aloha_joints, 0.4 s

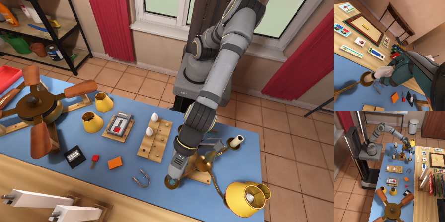R joints -32 32 -38 94 16 26 9, 593 6 1006, -2 1 -100, 96 -28 -2, 19, tips 13 17 104, 13 62 105, 5 36 55. Torso joints 586. Base. Camera 704 -23 1511, -54 -10 -83, -27 96 6
[-0.559, 0.552, -0.656, 1.639, 0.279, 0.458, 0.148, 0.24, 0.013, 0.017, 0.104, 0.013, 0.062, 0.105, 0.005, 0.036, 0.055, 0.586, 0.000, 0.000, 0.000]

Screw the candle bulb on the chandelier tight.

[0.203, 0.568, 0.081, 1.467, 0.616, 0.720, -1.162, 0.24, 0.013, 0.017, 0.104, 0.013, 0.062, 0.105, 0.005, 0.036, 0.058, 0.586, 0.000, 0.000, 0.000]
